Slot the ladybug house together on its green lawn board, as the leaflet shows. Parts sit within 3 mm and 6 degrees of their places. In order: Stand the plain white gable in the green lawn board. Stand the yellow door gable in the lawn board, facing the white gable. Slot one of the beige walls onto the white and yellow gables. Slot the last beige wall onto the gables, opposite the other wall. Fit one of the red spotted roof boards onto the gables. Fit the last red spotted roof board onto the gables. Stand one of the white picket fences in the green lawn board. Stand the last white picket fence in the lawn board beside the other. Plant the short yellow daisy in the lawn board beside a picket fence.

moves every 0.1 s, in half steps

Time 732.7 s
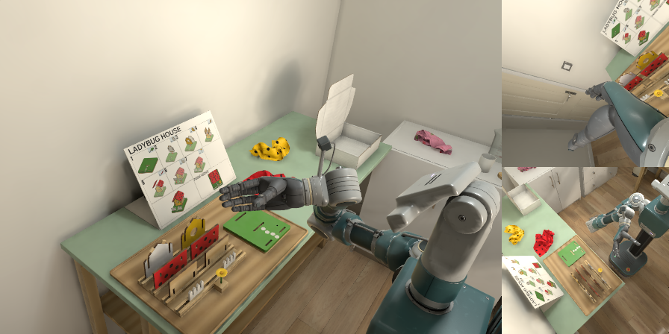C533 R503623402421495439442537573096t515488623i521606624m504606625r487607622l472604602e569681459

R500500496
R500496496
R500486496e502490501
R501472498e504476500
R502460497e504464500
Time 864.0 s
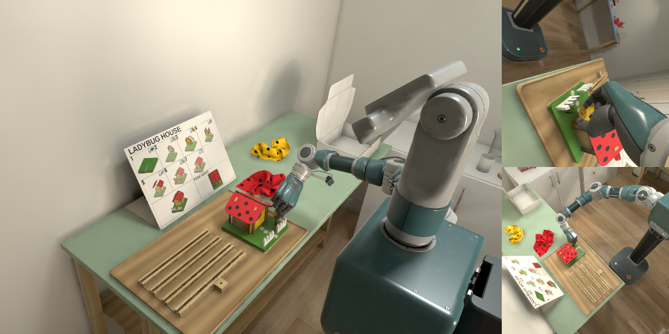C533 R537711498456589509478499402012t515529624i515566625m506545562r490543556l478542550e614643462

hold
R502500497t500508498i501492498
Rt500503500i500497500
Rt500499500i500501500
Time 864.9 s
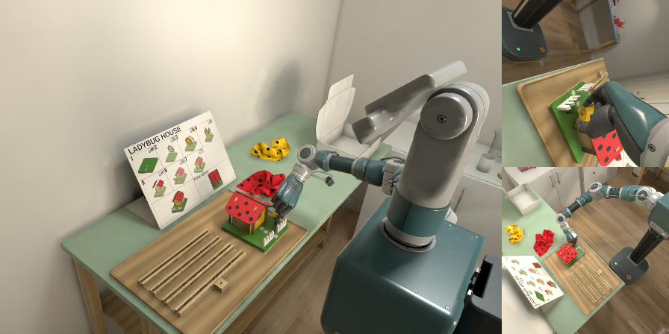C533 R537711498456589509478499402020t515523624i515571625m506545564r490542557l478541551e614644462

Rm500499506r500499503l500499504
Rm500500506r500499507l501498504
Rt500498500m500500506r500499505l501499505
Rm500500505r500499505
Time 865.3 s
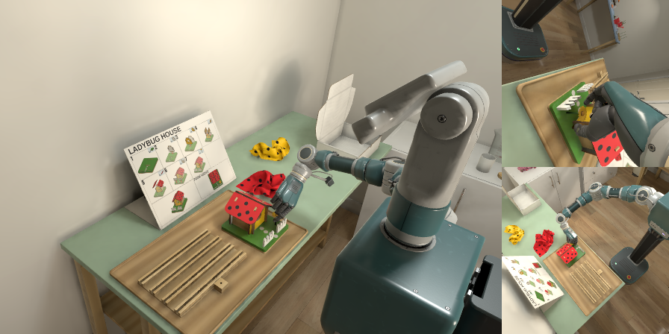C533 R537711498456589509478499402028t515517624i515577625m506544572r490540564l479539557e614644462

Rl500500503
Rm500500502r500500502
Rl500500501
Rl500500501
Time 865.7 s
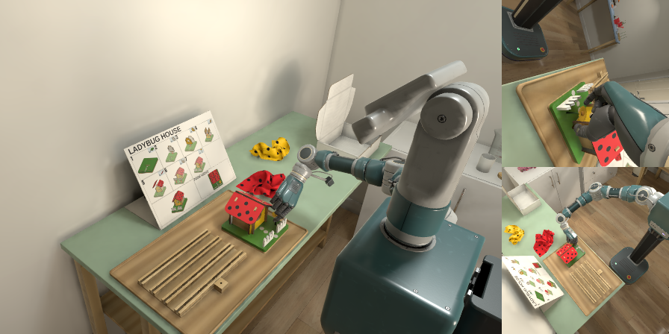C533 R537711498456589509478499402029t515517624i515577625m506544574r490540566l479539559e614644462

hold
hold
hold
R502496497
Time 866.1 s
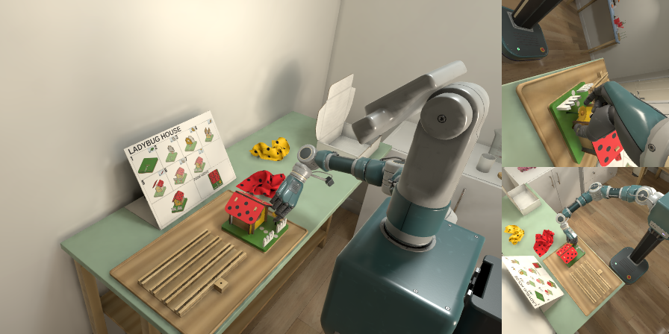C533 R537711498456589509478499402029t515517624i515577625m506544574r490540566l478539560e614644462

R508484495
R514468492t500499500i500501500
R520458491
R521456489t500497500i500503500
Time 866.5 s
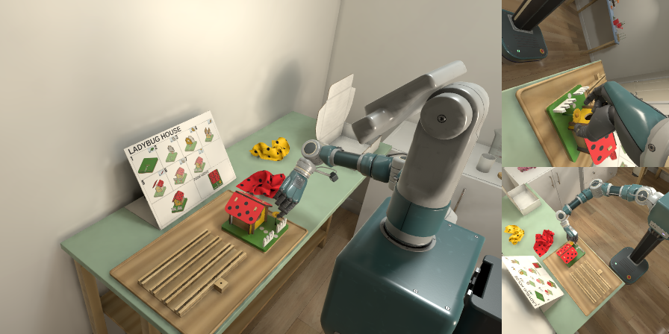C533 R540704497456589509478500402030t515516624i515578625m506544574r490540566l478539560e618640462

R520454486t500497500i500503500e529466499
R522450483
R527452479t500495500i500505500
R533456473t500498500i500502500
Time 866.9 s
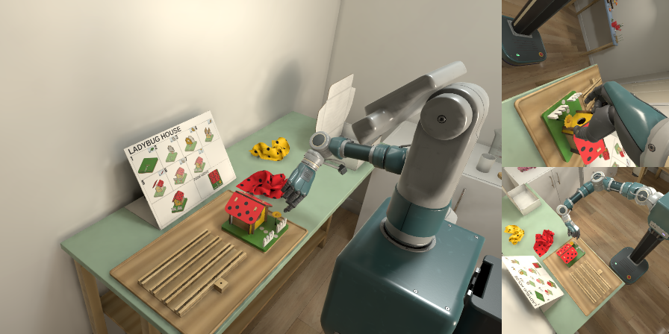C533 R545695493456589510478500402036t515512624i515582625m506544574r490540566l478539560e625632461

R538460472t500493500i500507500
R541462471t500498500i500502500
R540464468t500493500i500506500
R538468469t500494500i500506500
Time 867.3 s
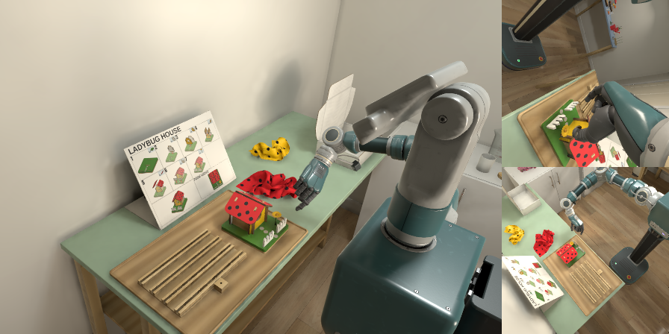C533 R554687488456589510478500402044t515507624i515587625m506544574r490540566l478539560e634620458

R524480480i500505500
R510492492
hold
hold
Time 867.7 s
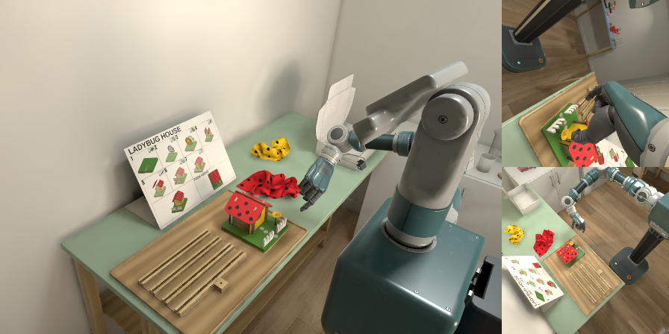C533 R556685486456589509478499402050t515503624i515591625m506544574r490540566l478539560e637616457

hold
hold
hold
hold
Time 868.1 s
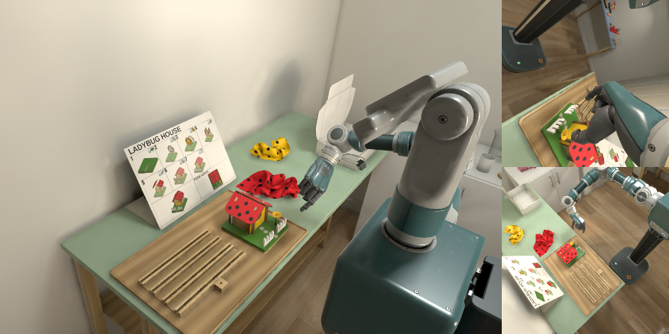C533 R556685486456589509478499402050t515503624i515591625m506544574r490540566l478539560e637616457

hold
hold
hold
hold
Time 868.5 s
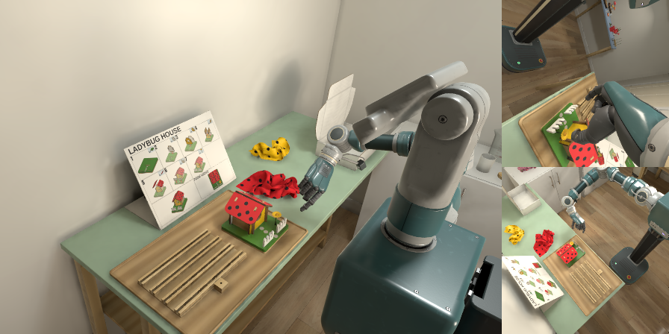C533 R556685486456589509478499402050t515503624i515591625m506544574r490540566l478539560e637616457

done
